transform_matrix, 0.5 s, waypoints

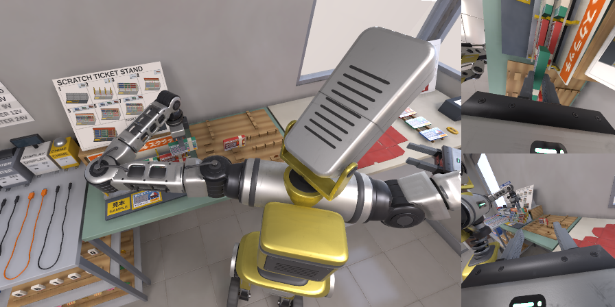R 291 -355 295, 30 95 0, 95 -30 0, 60. L 290 442 215, 10 5 -99, 86 50 12, 17. Base. Camera -286 97 852, 64 16 -75, 20 -98 -3
right matrix: -0.001 0.954 0.298 0.291 0.002 -0.298 0.954 -0.355 1.000 0.001 -0.001 0.295; gripper: 0.060
left matrix: -0.507 0.856 0.105 0.290 0.862 0.504 0.053 0.442 -0.007 0.117 -0.993 0.215; gripper: 0.017
base: 0.000 0.000 0.000

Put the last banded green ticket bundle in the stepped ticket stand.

right matrix: -0.001 0.954 0.298 0.291 0.002 -0.298 0.954 -0.355 1.000 0.002 -0.001 0.295
left matrix: -0.515 0.837 0.184 0.246 0.857 0.505 0.104 0.620 -0.006 0.211 -0.977 0.264; gripper: 0.000
